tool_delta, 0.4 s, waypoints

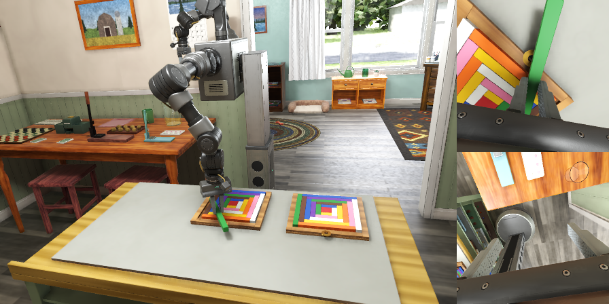R -290 193 2145, 0 100 0, 27 0 96, 110. L -91 634 1077, 0 100 -1, -96 0 -27, 18. Base. Camera 711, -3 35 94, 100 8 0

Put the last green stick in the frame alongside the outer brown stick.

R500500499500500500500 L415508500500499537490 B501500500
